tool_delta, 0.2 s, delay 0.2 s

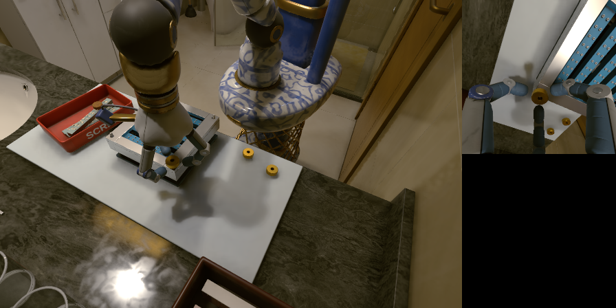R -97 397 303, 0 100 -1, 51 1 86, 39, tips 0 -27 132, 24 14 133, -24 13 133. Camera 481, 3 77 64, 100 -4 0

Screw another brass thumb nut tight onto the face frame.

R500500500500500500492t500505500i496498500m504498500
